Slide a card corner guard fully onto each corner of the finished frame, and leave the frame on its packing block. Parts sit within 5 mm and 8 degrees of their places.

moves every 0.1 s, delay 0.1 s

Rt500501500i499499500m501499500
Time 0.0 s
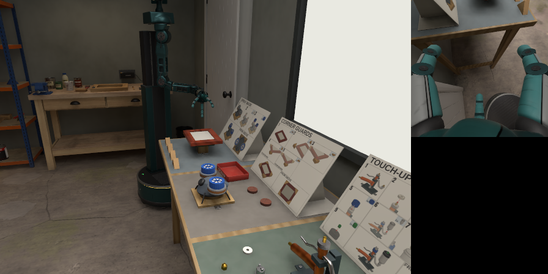C520 R494625753504563422411538526148t500416653i573542653m427542653e412581813

Rt500504500i494497501m506497501
Rt500509502i481489505m519489505
Rt500510502i481489505m519489505
Rt500510502i481489503m519489503
Rt500508501i481489501m519489501
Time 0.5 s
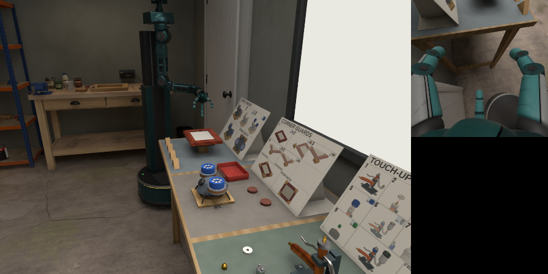C520 R494625753504563422411538526114t500427655i553531657m447531657e412581813

Rt500507500i481489500m519489500
Rt500507500i481489499m519489499
Rt500508499i483490498m517490498
Rt500510499i484491498m516491498
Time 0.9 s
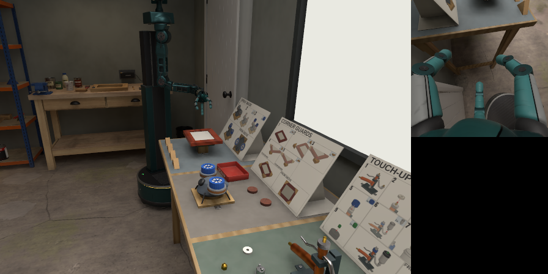C520 R493625753504563422411538526073t500437655i531518657m469518657e412581813

Rt500511498i486492498m514492498
Rt500508498i487492497m513492497
Ri488493497m512493497
hold
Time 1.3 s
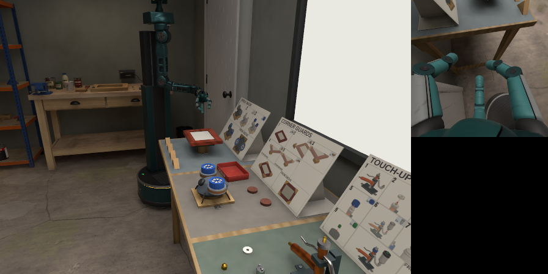C520 R493625753504563422411538526044t500447653i516510654m484510654e412581813

R499499499501501499500
R498497497502502497500
R496495494503504495500
R493493491505506492500
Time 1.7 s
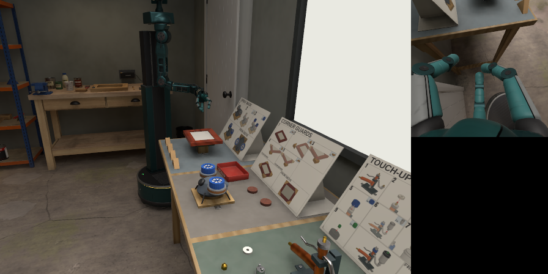C520 R493624752504564424413540529034t500448652i510506653m490506653e412580813

R491490489507508489500
R490488487509510487500
R489487485509511486500
R489487485509511486500
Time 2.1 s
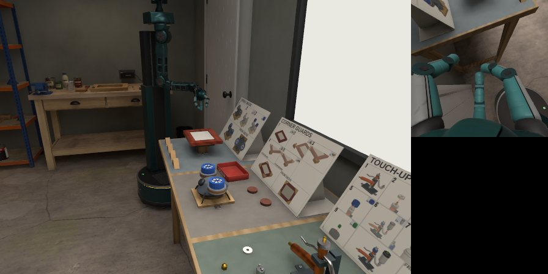C520 R489620747506572430425549544034t500448652i510506653m490506653e410580815

R488487485509511486500
R489487485509510486500
R489487485509510486500
R489487485509511486500
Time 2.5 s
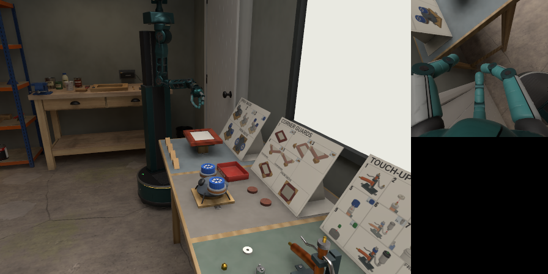C520 R485615742512579439443555561034t500448652i510506653m490506653e409580816

R488488486509511486500
R488488486508511486500
R488488486508511486500
R488488487507511486500
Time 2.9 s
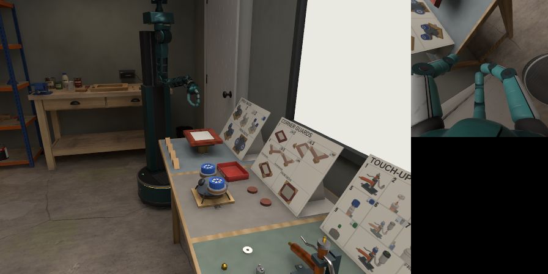C520 R480610736520583447466556575034t500448652i510506653m490506653e410580818

R488489488506511485500
R487490488506511485500
R487490488506511485500
R487490489506511485500
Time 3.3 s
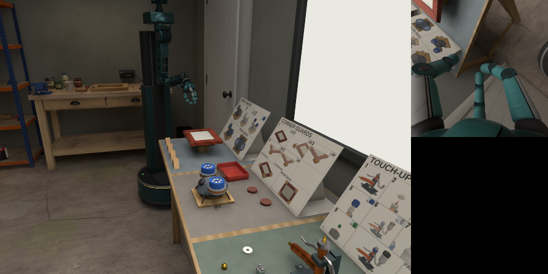C520 R475605731530582451490553584034t500448652i510506653m490506653e410580819

R488490489505511484500
R488490489505511484500
R487490489506510485500
R487490489506510485500
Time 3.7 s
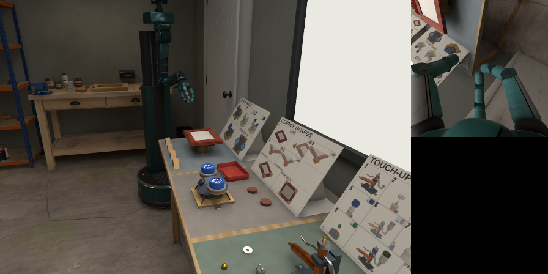C520 R470601727541578452515546588034t500448652i510506653m490506653e411580821

R487490489505511484500
R487490489505511484500
R487491490505511485500
R487491490505511485500
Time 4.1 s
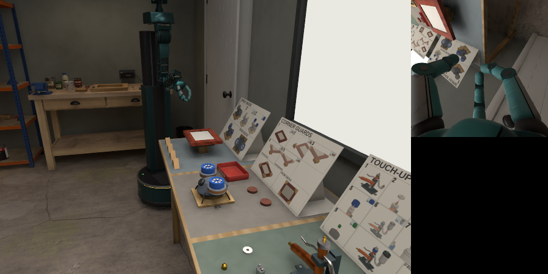C520 R465596722552570451540531586034t500448652i510506653m490506653e412580821

R487492491504511484500
R487492492503512484500
R487492493502512484500
R487492493502511484500
